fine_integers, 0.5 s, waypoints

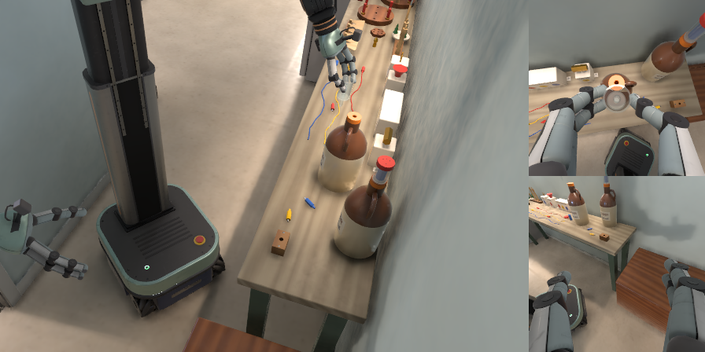R 502 -341 278, 33 81 -49, 93 -36 4, 126, tips 0 -75 146, 12 74 147, -12 74 147. L 452 416 358, 48 23 -85, 43 -90 0, 28, tips 0 24 145, 12 -21 147, -12 -21 146. Base. Camera 1096 -391 1028, -52 45 -73, 59 81 8
50242,-34145,27811,-18976,-13313,-11468,12610,0,-7488,14559,1151,7362,14675,-1152,7362,14675,45177,41556,35782,-28338,-6365,-8154,2783,0,2386,14500,1152,-2078,14663,-1151,-2135,14631,0,0,0

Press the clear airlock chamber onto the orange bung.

50221,-34177,27813,-18970,-13321,-11473,12610,0,-7487,14559,1152,7361,14675,-1151,7361,14675,47372,42661,35792,-28364,-6264,-8156,1333,0,1026,14048,1151,-929,14333,-1152,-983,14244,-4,57,-6
